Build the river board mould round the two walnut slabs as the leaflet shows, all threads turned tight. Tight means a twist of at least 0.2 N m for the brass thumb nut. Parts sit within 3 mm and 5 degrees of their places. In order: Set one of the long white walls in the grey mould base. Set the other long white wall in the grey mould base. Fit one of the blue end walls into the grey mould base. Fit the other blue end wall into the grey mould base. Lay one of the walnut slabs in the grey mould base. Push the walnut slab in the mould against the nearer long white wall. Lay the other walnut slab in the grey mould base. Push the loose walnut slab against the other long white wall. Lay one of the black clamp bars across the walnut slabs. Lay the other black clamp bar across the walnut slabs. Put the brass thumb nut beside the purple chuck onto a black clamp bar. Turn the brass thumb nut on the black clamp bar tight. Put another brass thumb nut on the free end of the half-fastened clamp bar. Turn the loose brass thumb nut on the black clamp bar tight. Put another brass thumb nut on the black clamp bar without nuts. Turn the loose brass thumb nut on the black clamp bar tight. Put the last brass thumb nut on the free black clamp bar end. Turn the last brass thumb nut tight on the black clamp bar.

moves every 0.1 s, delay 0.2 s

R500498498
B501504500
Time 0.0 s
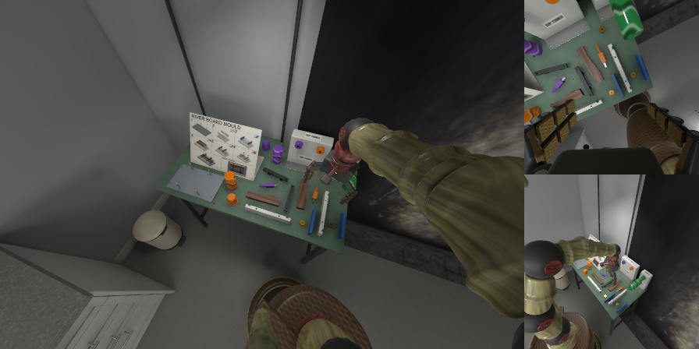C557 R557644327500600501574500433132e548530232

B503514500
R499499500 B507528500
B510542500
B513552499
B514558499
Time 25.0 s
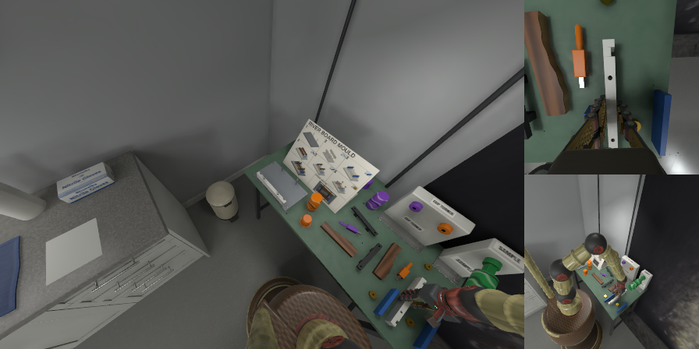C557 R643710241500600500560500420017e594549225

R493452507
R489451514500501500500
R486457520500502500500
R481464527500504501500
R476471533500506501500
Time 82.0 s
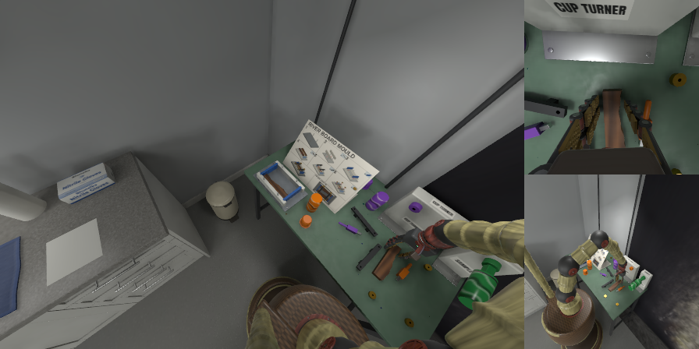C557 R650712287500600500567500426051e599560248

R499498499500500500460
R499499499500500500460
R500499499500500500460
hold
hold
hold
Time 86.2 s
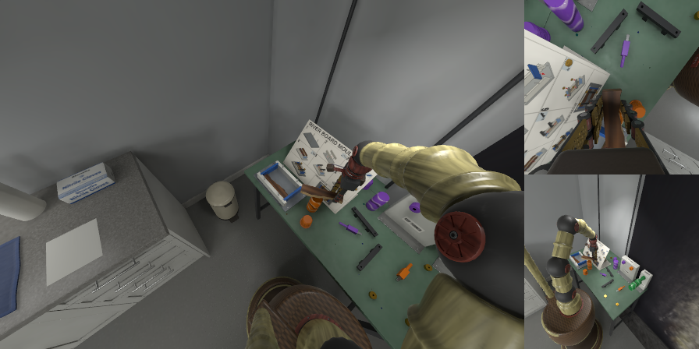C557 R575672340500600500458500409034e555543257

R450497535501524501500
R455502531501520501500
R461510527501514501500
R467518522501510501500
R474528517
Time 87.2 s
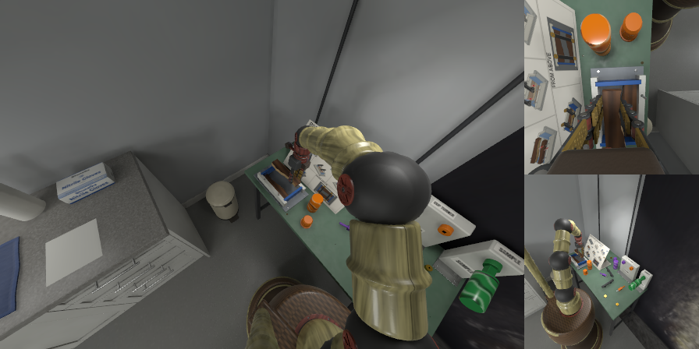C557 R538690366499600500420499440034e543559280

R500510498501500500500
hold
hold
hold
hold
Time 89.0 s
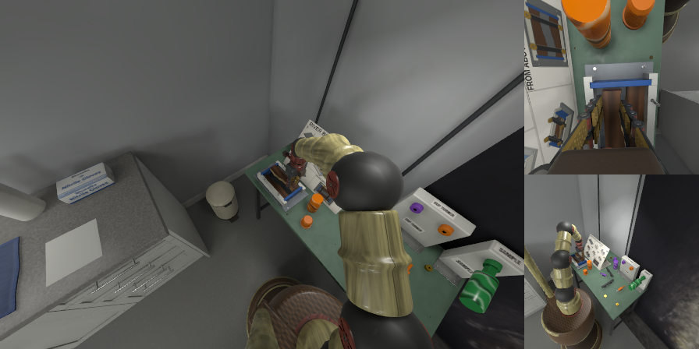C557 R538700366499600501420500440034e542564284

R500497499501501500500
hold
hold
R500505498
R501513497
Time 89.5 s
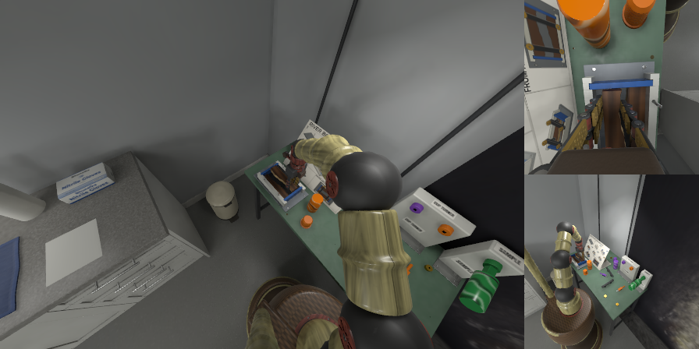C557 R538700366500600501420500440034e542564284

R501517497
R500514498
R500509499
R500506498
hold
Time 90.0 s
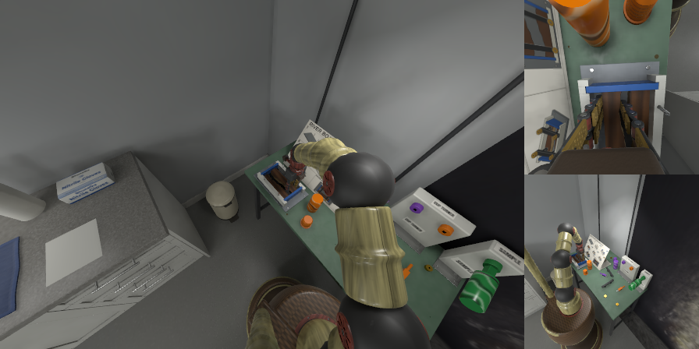C557 R538708366500600501420500440034e542568287

hold
hold
hold
R500499499499500500510
R500499499499500500503
R500496499
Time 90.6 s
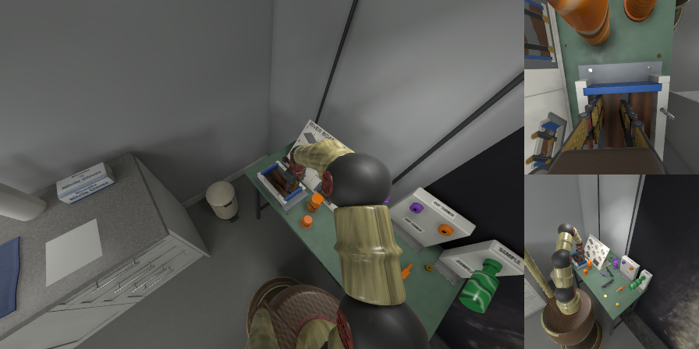C557 R538709366499600501420500440034e542569287

R500489499
R500479499
R500472498
R494475507
R483484523
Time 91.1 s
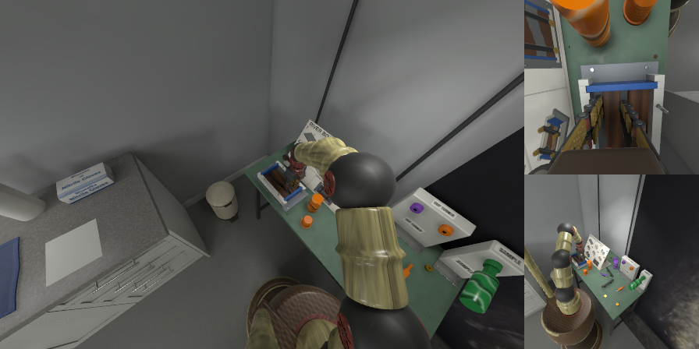C557 R538703366499600501420500440037e542565284

R481495528500499500540
R492499522
R504499512
R508498507
R506499504501500500540
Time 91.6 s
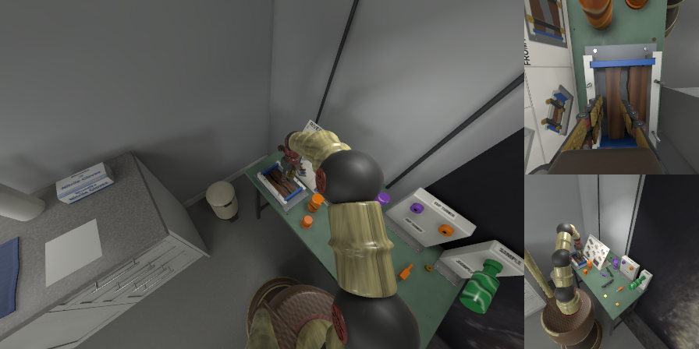C557 R534699376500600500420500440039e541569289

R502499502500500499536
R500499500
hold
hold
hold
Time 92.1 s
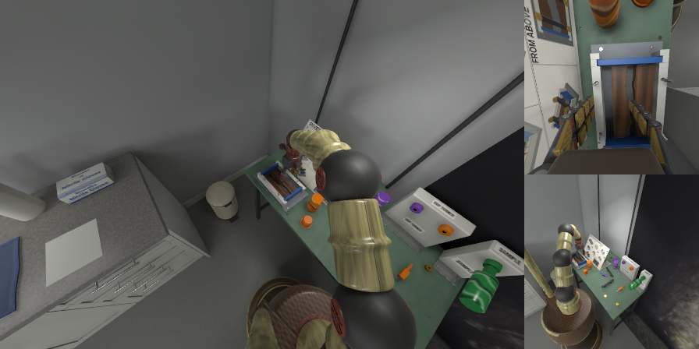C557 R535700378500600500420500440082e541570291

R500504499
R500514499
R500521499
R500519499
R500512499
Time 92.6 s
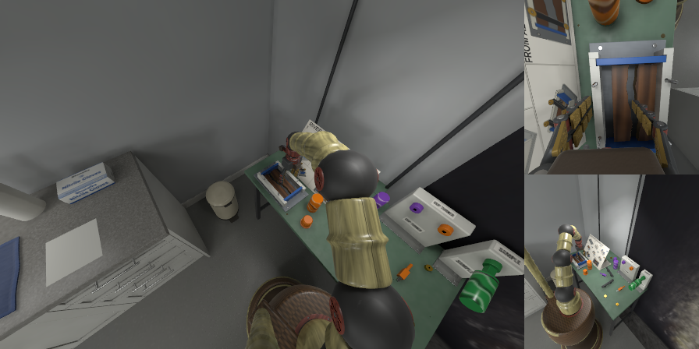C557 R535705378500600500420500440082e540574293

R501506498
R503501500
R505499501
R504498502
hold
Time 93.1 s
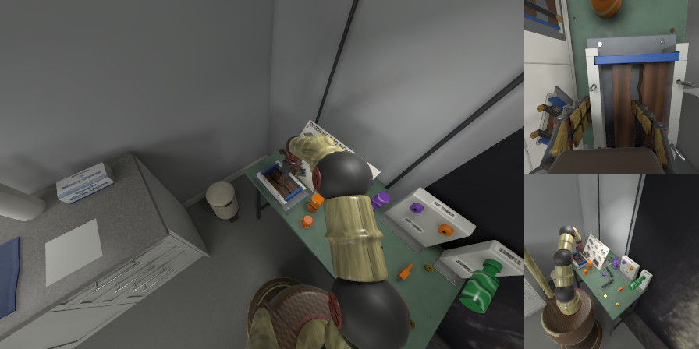C557 R536709379500600500420500440082e541576295

hold
R500498498501500500473
hold
hold
hold
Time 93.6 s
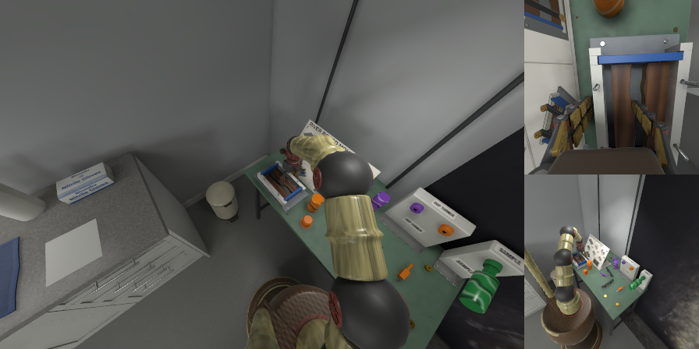C557 R536709379500600501420501440082e541576294

hold
hold
hold
hold
R500498498500500500510
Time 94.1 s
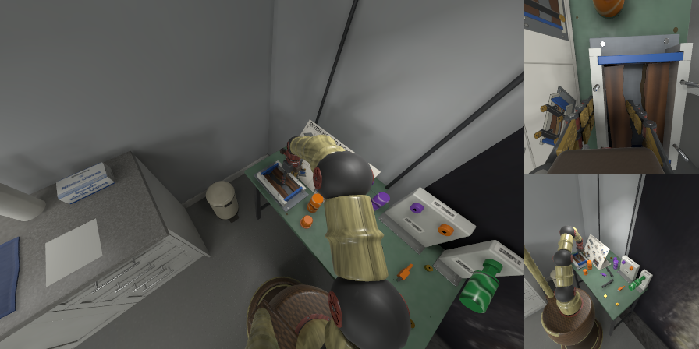C557 R536709379500600501420501440055e541576294

hold
hold
hold
hold
hold
hold
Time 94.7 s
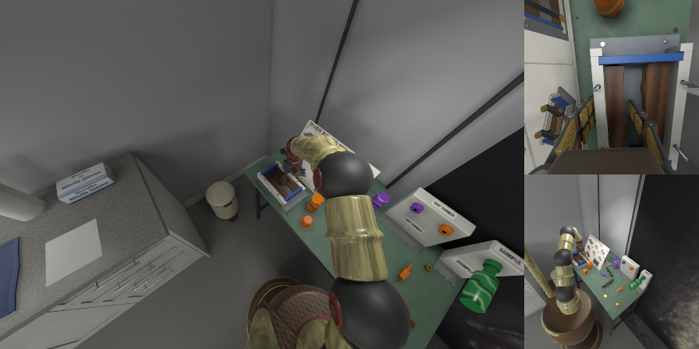C557 R536709379500600501420501440065e541576294

hold
R500486499
R500473499500500500473
R501457498
R502451495
R506447493
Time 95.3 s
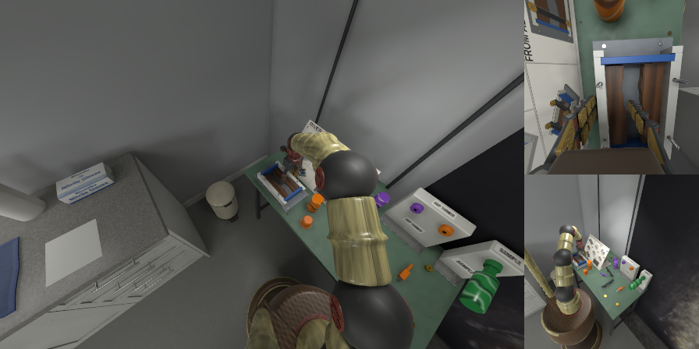C557 R537700379500600501420501440065e541571291

R511452488
R518459482
R523467477
R529476471499502500500
R533483466
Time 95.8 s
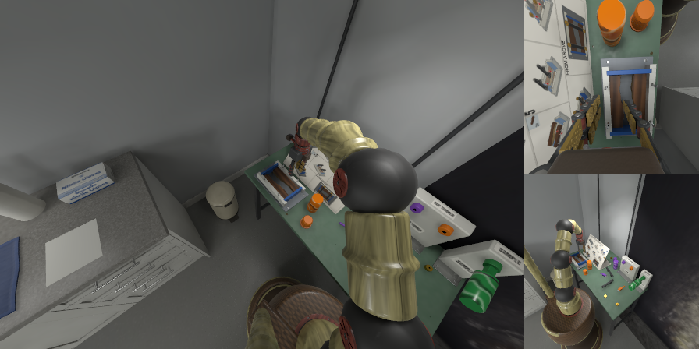C557 R544678372500600501420501440038e545557279

R539491460499503500500
R544497455499503500500
R548501452499504500500
R549502451499504500500
R550503450499504500500
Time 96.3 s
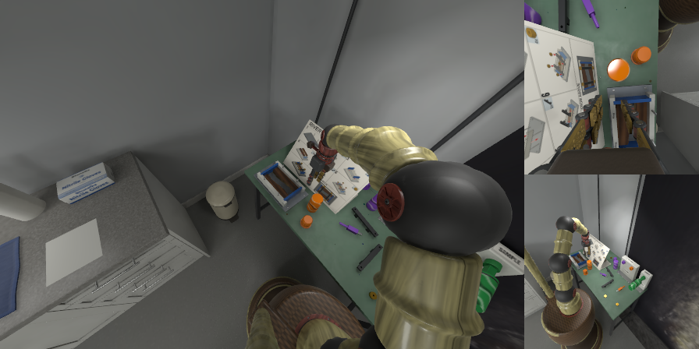C557 R564674352499600501417500444038e553547264

R551502452499504499500
R554502454499504499500
R556502457500503499500
R558503461499503499500
R559503467499504499500
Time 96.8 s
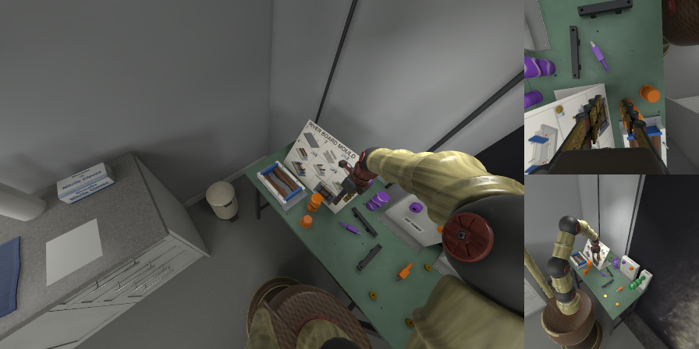C557 R592676329499600501413500450038e562543251

R558504478499504499500
R555507487499503499500
R547515492
R537525495500501499500
R525534496
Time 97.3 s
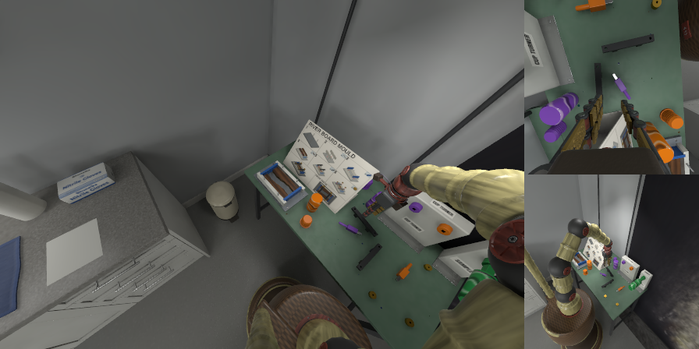C557 R620681319499600500411499455038e574546251

R516537497
R508532498
R503523499
R500511499500500499500
R500502499
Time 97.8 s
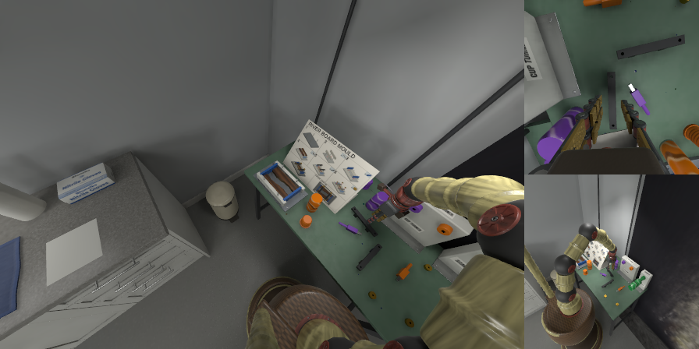C557 R627698318499600500410499456038e583554258

hold
hold
R499507499
R498516499
R498523499
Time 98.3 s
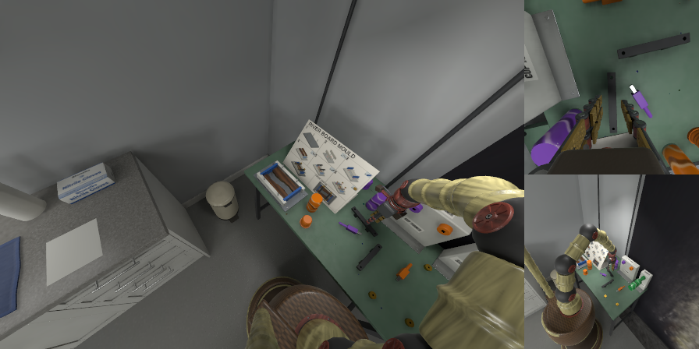C557 R628699318500600500410500456038e583555259

R499523499
R500520498
R500514498
R500507499
hold
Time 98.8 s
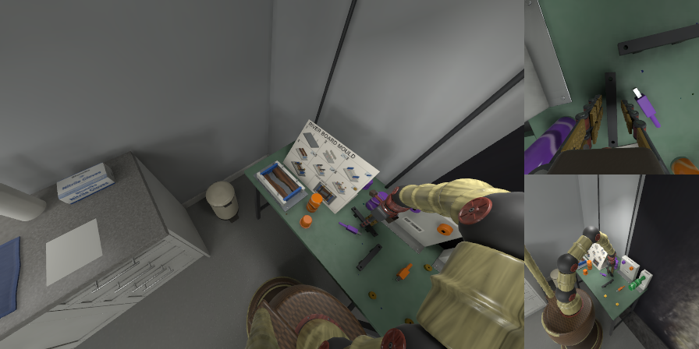C557 R627711318500600499410499456038e587561263

hold
R500498498501500500462
hold
R500498498500500500500
hold
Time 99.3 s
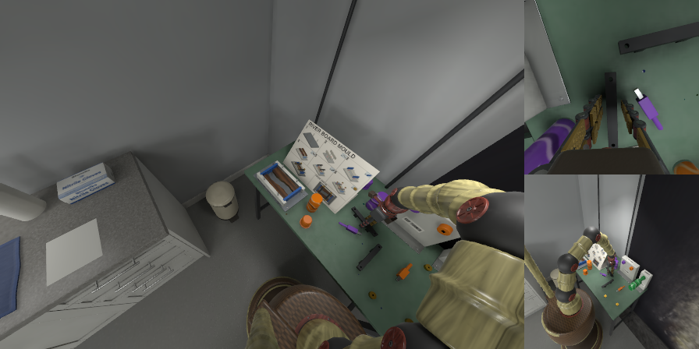C557 R627711318500600500410500456038e587561264

hold
hold
hold
hold
hold
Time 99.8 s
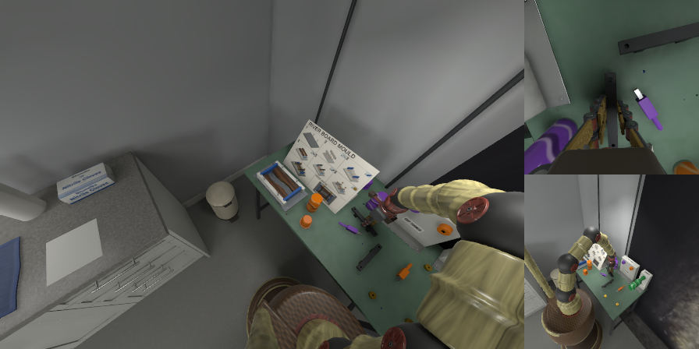C557 R627711318500600500410500456019e587561264

hold
hold
hold
R500487499
R500473499
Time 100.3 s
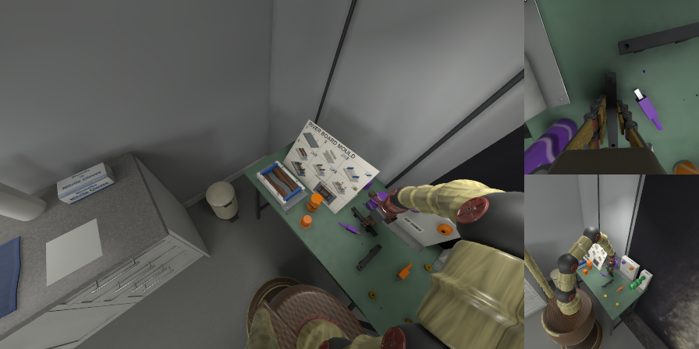C557 R627711318500600500410500456019e587561264

R500456499
R500446499
R501437499
R501433499
R500432500
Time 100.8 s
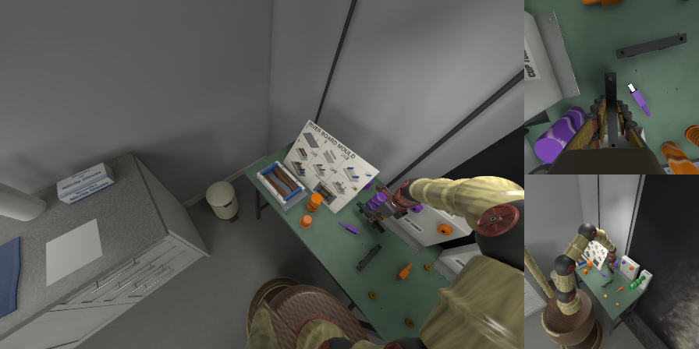C557 R627690318500600500410500456019e580550254

R499435501
R494443503
R489452506
R482464510500498500500
R475474512500495500500
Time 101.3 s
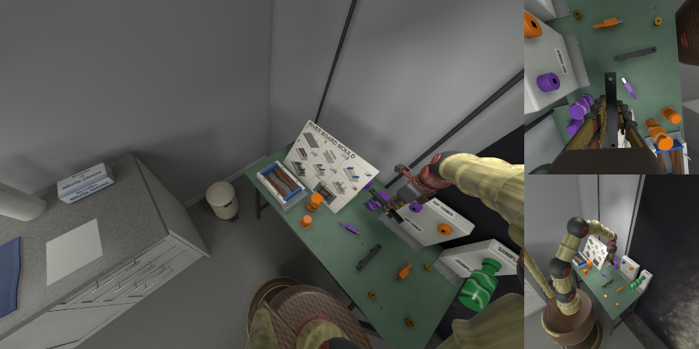C557 R624659320500600500410500456019e570540244

R468487515500490500500
R462497519500483501500
R456509522500475501500
R451516525500470501500
R447521526500466501500
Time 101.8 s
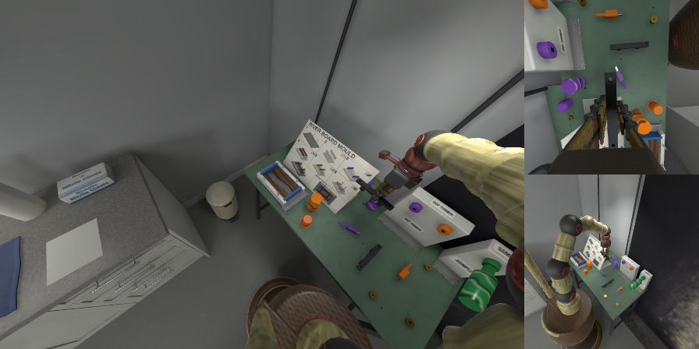C557 R604655330501600500428500431019e564538245

R445523527501464501500
R445524527501463501500
R445524527501463501500
R445523528501463501500
R445524528501463501500
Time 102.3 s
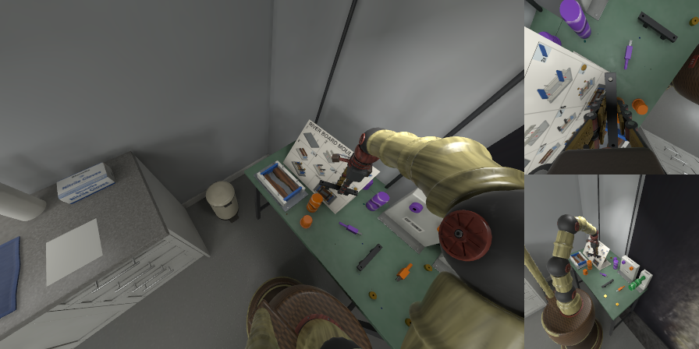C557 R579667343501600499478499402019e557543256

R445524527501463501500
R445524527501464501500
R446523528501466501500
R448523527501469502500
R458525521501478502500
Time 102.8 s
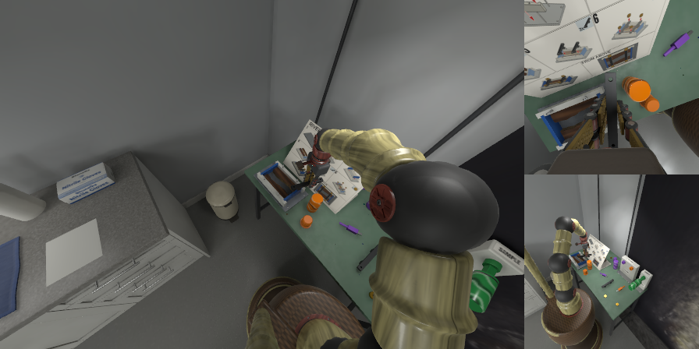C557 R550680358502600500542499409019e547552271

R471527514501487501500
R486525507
R496519502
R500509499
hold
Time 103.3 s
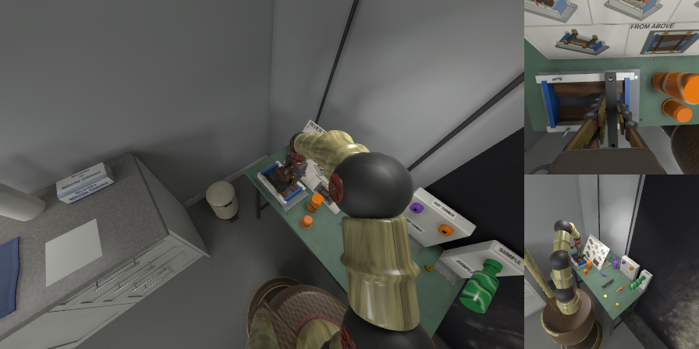C557 R536693365501600500561500421019e542560280

hold
R500501498
R501503499
R501504499
R501503499
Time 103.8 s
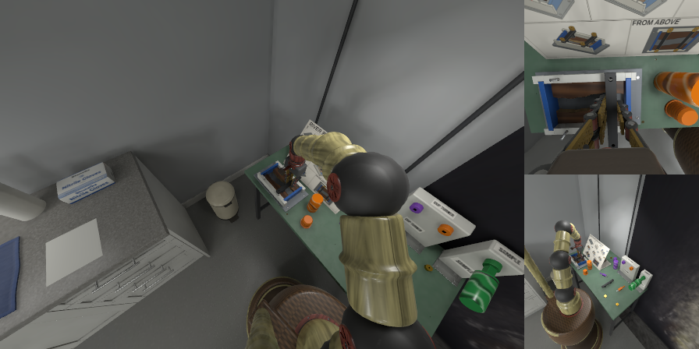C557 R536695365500600500561500420019e541561281

R500504498501500500500
R500504498
R500502498
hold
hold
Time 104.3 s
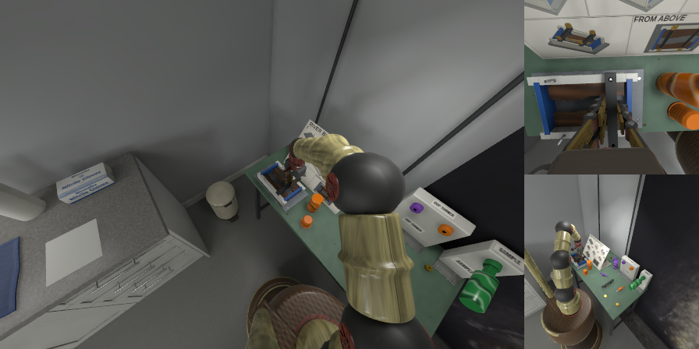C557 R536698365500600501561501420019e541563282

R500502499
R500506499
R500506498
R500503499
R500502498
R500504498
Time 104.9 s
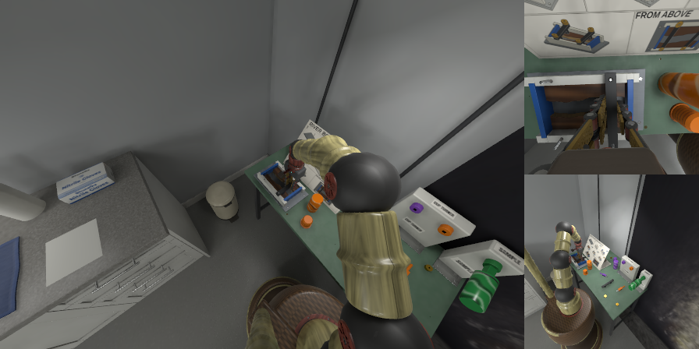C557 R537701365500600501561501420019e541564283

R500504498
R500503499
R500501499
hold
hold
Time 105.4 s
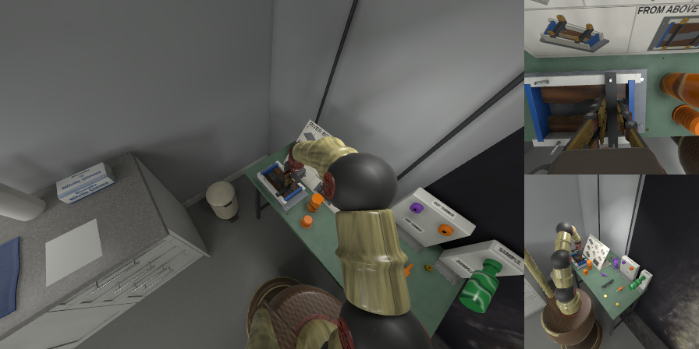C557 R536703365500600501561501420019e541565284

R500500498500500500513
hold
hold
hold
hold
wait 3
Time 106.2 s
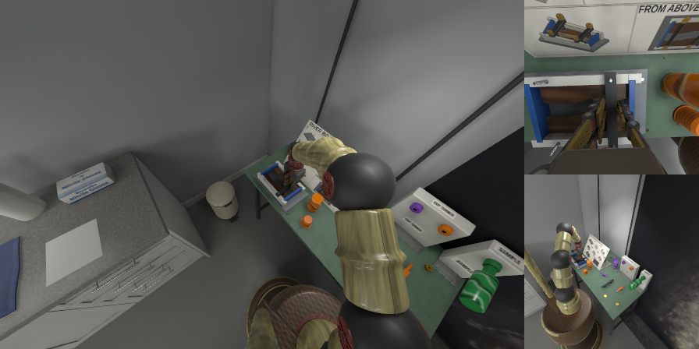C557 R536704365500600501561500421030e541565285

hold
hold
R500487499
R501476498501500500506
R502469492
R505471483
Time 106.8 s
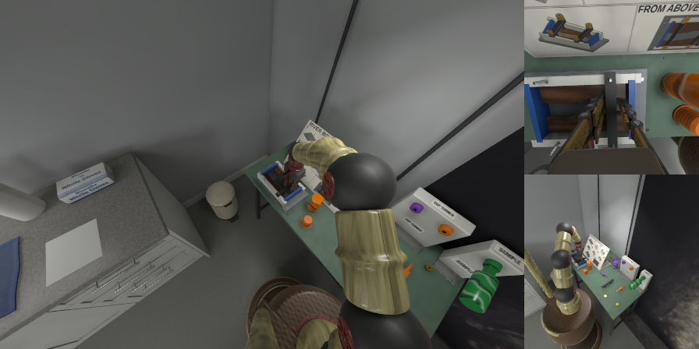C557 R536701365500600501561501420032e541563282

R509480468
R514490455499500501500
R517497444
R519498439499500500500
R520499436
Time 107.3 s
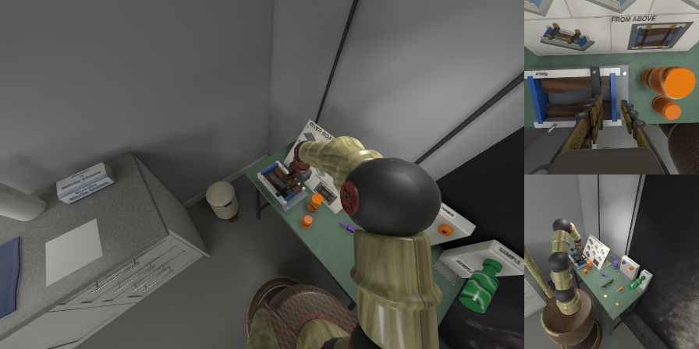C557 R541691350499600502561502421038e545552268

R522499437
R525499440
R529499444
R534499449
R539499453
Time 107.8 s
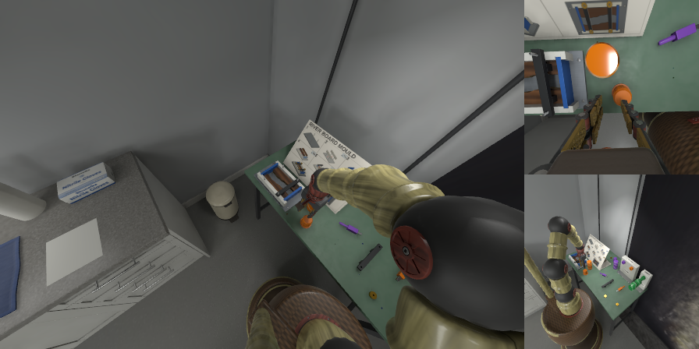C557 R553692320499600502561502421038e549543248

R543499457
R547499461
R552498467
R556498471498500499500
R559499475
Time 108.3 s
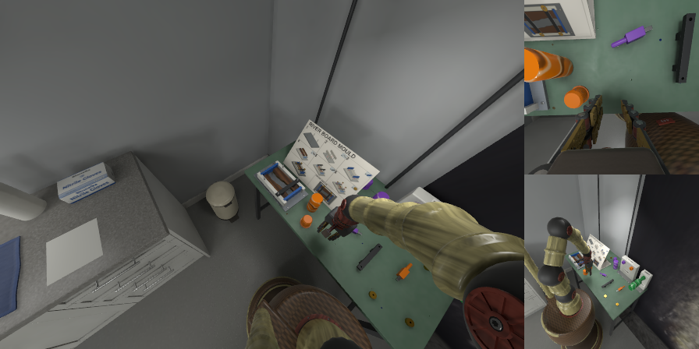C557 R575692298499600502561502421038e556539236

R561499477499500499500
R562499478
R560500479
R550504482
R538508486
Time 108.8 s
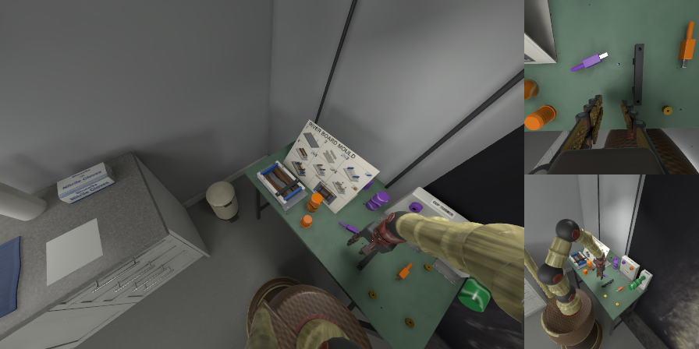C557 R605692285499600501561502421038e567541235

R523513492
R512514497
R503509499
R501502499
hold
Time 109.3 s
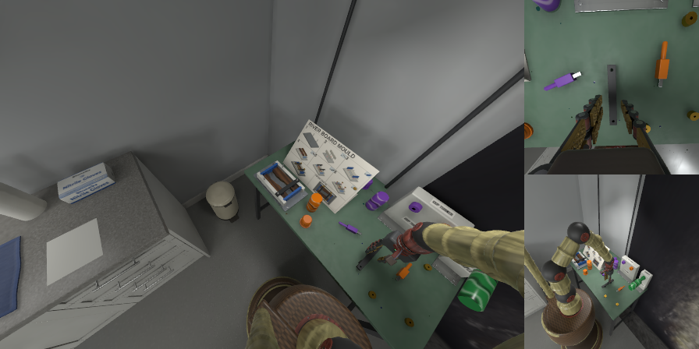C557 R619698281499600500561501421038e575545238

hold
R501507499
R501516499500501500500
R500522499
R500522499
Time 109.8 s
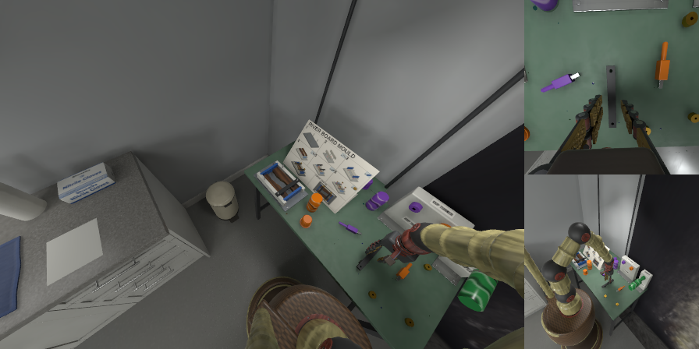C557 R619701281500600500561500421038e578546240

R499519498
R499514498
R500507499
hold
hold
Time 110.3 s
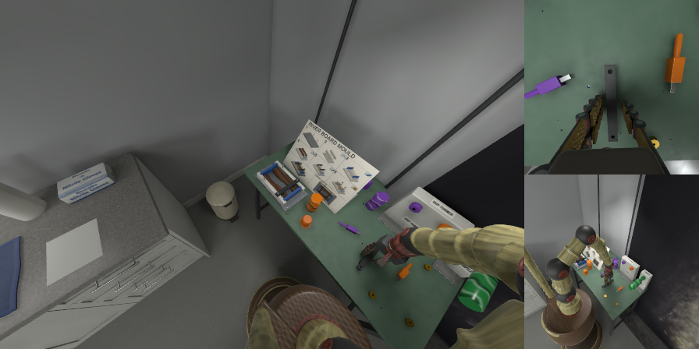C557 R619711280500600500560500420038e582551244

R500498499500500500462
hold
hold
hold
hold
hold
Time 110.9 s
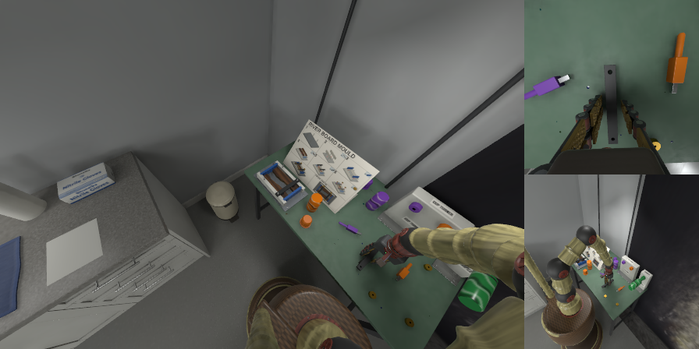C557 R619711281500600500560500420036e582551244

hold
hold
hold
hold
hold
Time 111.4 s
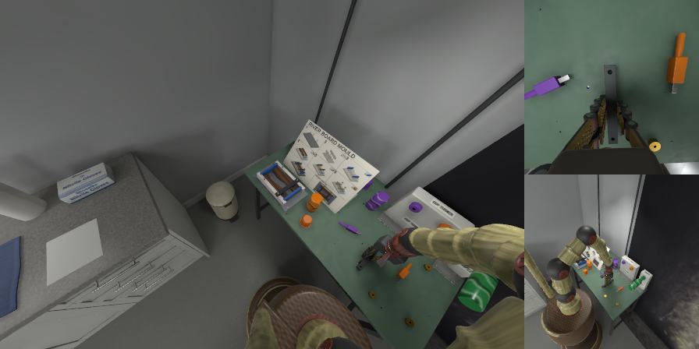C557 R619711281500600500560500420019e582551244

hold
R499487499
R499474499
R497460502
R494453505
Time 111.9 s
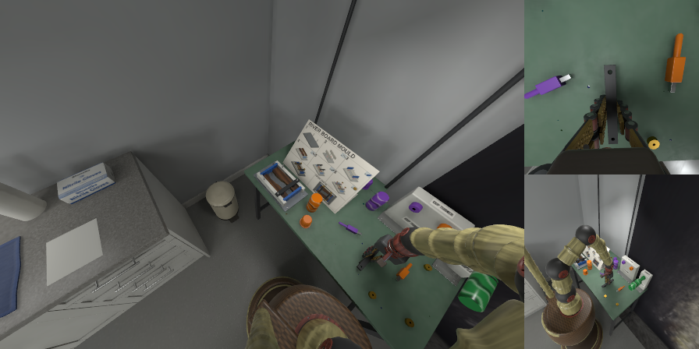C557 R619705281500600500560500420018e579549241

R489453511
R485457516
R479465521
R475470526
R469477531
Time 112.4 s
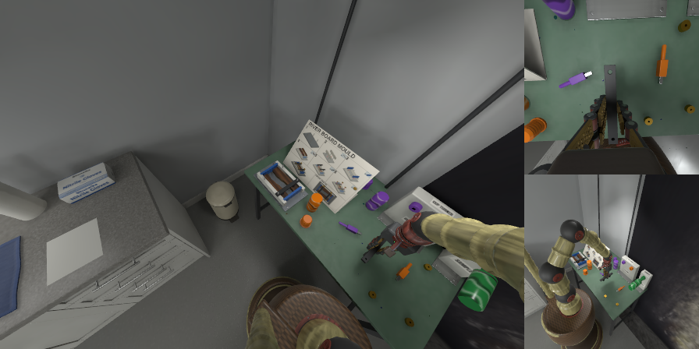C557 R613685288501600500560500420018e566539234

R465482536
R459488541
R456490546
R454491548
R453492548
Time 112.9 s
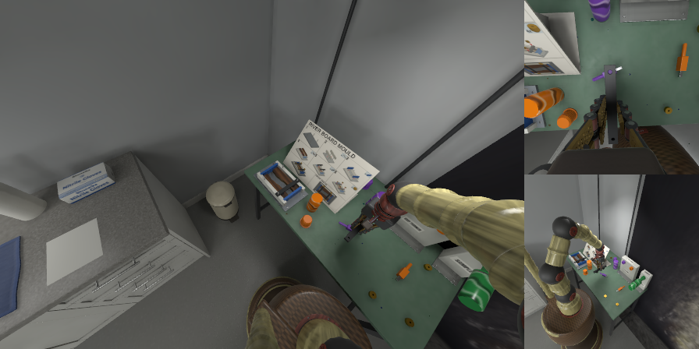C557 R594676308501600499560499420018e559538238

R453492547
R453491547
R453491548
R453492548
R453492548502499501500
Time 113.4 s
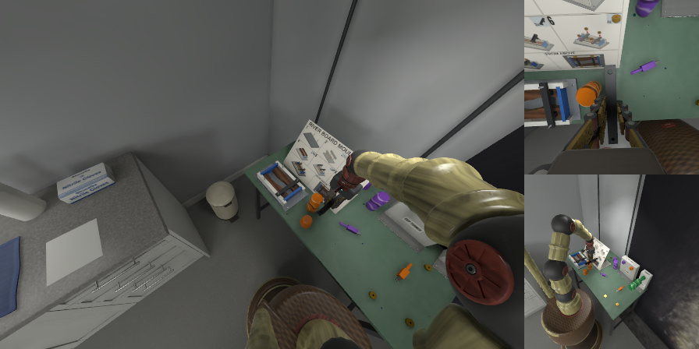C557 R567672335500600499560499420018e553541250

R453492548
R453491548
R453491548
R453492548
R454493547
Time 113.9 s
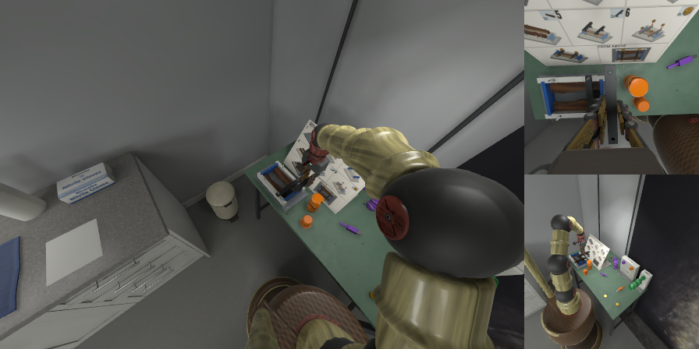C557 R542668360500600500561500421018e545547266

R458497542
R463503537
R468511531
R473518526
R479527521
